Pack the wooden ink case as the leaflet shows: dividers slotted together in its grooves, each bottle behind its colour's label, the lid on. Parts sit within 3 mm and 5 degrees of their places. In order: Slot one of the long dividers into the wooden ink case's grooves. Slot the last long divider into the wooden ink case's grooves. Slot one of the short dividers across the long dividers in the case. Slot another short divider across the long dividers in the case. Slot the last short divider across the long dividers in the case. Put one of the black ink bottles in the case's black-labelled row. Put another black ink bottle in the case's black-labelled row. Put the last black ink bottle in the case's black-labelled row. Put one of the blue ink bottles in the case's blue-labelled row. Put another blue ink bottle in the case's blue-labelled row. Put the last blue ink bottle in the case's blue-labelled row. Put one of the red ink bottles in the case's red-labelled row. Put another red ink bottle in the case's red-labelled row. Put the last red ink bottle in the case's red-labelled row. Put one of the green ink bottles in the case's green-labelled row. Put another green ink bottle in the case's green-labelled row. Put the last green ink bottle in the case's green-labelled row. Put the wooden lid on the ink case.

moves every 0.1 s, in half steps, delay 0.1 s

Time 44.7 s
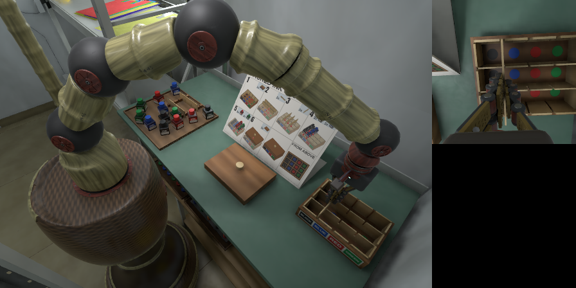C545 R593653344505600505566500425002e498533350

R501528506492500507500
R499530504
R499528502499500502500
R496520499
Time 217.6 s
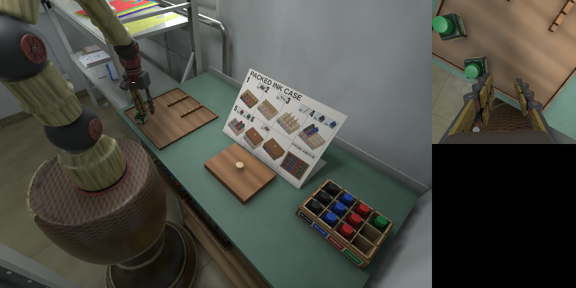C545 R416649458503600501597498477038e410497393

R444496537499496504500
R467496522
R480496512
hold
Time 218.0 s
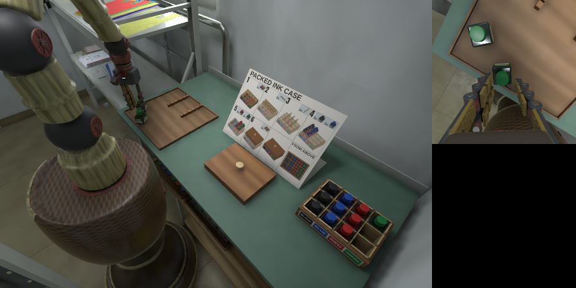C545 R408649463501600500598499479038e408498397

R497496500502498501500
R500498500
hold
R498504499
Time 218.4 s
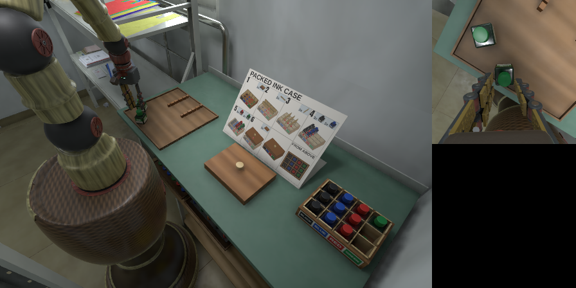C545 R408649464501600500598499480038e408498397

R500516497502500501500
R500528497
R500528497
R500520497500502500477
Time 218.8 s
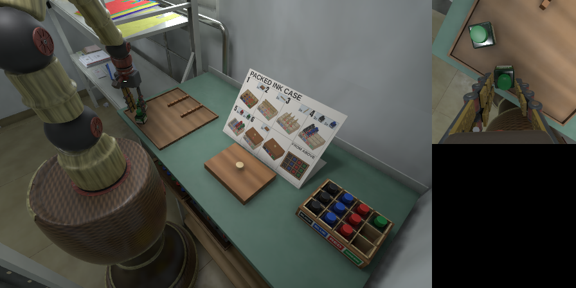C545 R408655464500600501598500480038e408500401

R500508497
R500500497
hold
hold
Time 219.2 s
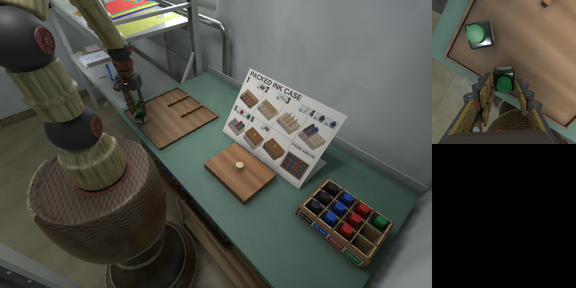C545 R408656464500600501598500479036e408501402

R498498499
hold
hold
hold
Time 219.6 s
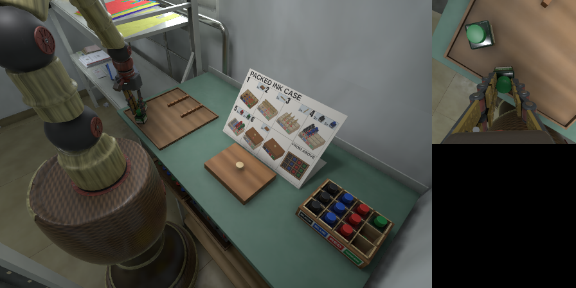C545 R408656464500600501598500479025e408501402

R500476497
R500450497
R498414496
R505394491
